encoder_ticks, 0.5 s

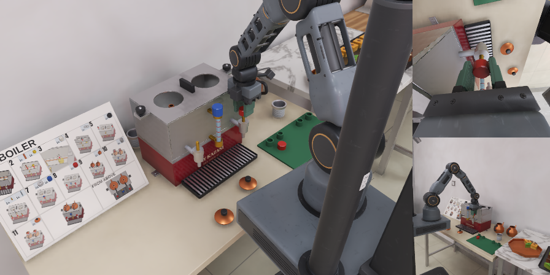R joints 8 27 114 0 39 73, 470 -57 943, 0 0 -100, -99 -15 0, 31. Torso joints 544. Base. Camera -268 540 1604, 66 -40 -63, -55 -83 -5
2137,2356,3345,2045,2493,2884,31,544,0,0,2048

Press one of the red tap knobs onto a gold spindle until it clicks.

2137,2374,3345,2045,2475,2884,0,544,0,0,2048
